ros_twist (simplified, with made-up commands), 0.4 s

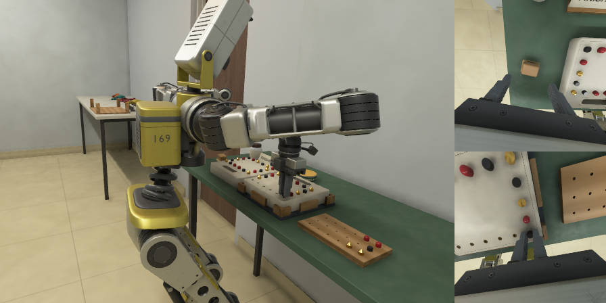R 308 -131 66, -1 0 -100, 19 -98 0, 12. L 303 436 109, 0 0 -100, 0 -100 0, 76. Base. Camera -187 -879 429, 35 90 -27, 93 -35 5

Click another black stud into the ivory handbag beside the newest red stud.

right_twist: {linear: {x: 0.001, y: 0.000, z: -0.009}, angular: {x: 0.00, y: 0.00, z: 0.00}}
right_gripper: {position: 0.000}
left_twist: {linear: {x: 0.000, y: 0.000, z: 0.000}, angular: {x: 0.00, y: 0.00, z: 0.00}}
left_gripper: {position: 0.076}
cmd_vel: {linear: {x: 0.000, y: 0.000}, angular: {z: 0.000}}
